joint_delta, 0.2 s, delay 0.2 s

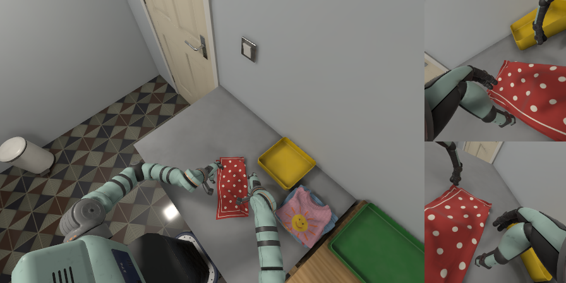R joints 78 29 -68 67 92 -51 27, 603 27 76, -11 17 -98, 75 66 3, 63, tips 12 2 105, 18 78 106, 3 77 106. L joints 41 38 -36 114 50 -112 114, 527 162 74, 14 -15 -98, -92 -39 -7, 64, tips 12 -1 105, 18 -77 106, 3 -78 106. Torso joints 233. Base. Camera 394 -127 983, 22 43 -88, 78 -61 -11

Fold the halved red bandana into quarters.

R485436542395599481306505t500498500i500501500m501503500 L495433486467458420619505t500502500i500497500m500498500
